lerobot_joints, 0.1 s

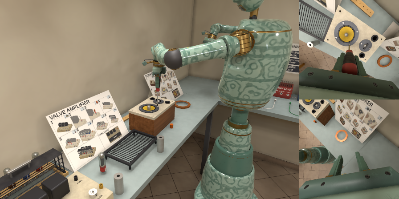R joints 53 86 -49 109 -100 85 -60, 404 -390 394, 24 38 -89, 83 -55 -1, 40. L joints 76 49 -82 100 112 -106 -77, 455 251 297, 1 0 -100, 32 -95 1, 29. Torso joints 498. Base. Camera -181 1318 735, 50 -77 -40, -84 -55 0
{"right_j1.pos": 52.8, "right_j2.pos": 85.9, "right_j3.pos": -48.9, "right_j4.pos": 109.4, "right_j5.pos": -100.5, "right_j6.pos": 84.8, "right_j7.pos": -60.4, "right_grip.pos": 36, "left_j1.pos": 75.9, "left_j2.pos": 48.7, "left_j3.pos": -81.9, "left_j4.pos": 100.4, "left_j5.pos": 112.5, "left_j6.pos": -106.2, "left_j7.pos": -76.6, "left_grip.pos": 26, "t1.pos": 497.6, "forward.pos": 0.0, "left.pos": 0.0, "turn_left.pos": 0.0}

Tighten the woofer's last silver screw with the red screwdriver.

{"right_j1.pos": 52.8, "right_j2.pos": 86.0, "right_j3.pos": -48.9, "right_j4.pos": 109.4, "right_j5.pos": -100.5, "right_j6.pos": 84.7, "right_j7.pos": -60.4, "right_grip.pos": 36, "left_j1.pos": 78.5, "left_j2.pos": 48.7, "left_j3.pos": -85.3, "left_j4.pos": 100.6, "left_j5.pos": 112.7, "left_j6.pos": -104.1, "left_j7.pos": -47.9, "left_grip.pos": 0, "t1.pos": 497.6, "forward.pos": 0.0, "left.pos": 0.1, "turn_left.pos": 0.0}
